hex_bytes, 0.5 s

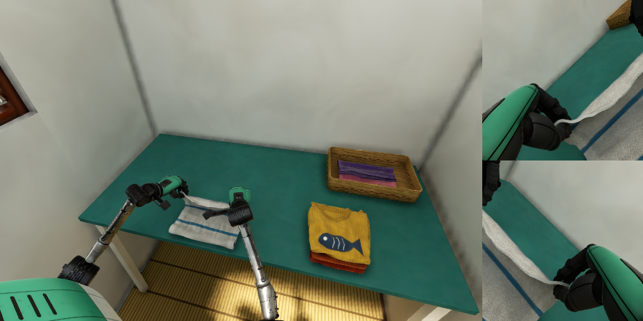R -47 722 630, -1 93 37, -5 -37 93, 0, tips 15 39 123, 22 54 126, 4 54 125, -13 48 122, -28 51 109. L -265 727 697, 21 92 32, -51 38 -77, 0, tips 15 -40 123, 21 -54 125, 4 -53 125, -12 -48 122, -28 -50 110. Base. Camera 1651, -2 62 78, 100 4 0

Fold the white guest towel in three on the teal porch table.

8726788A084780F809FFF80080080080080080080080080080080080080080080085495A8A07D48017FCFFF800800800800800800800800800800800800800800800800800800
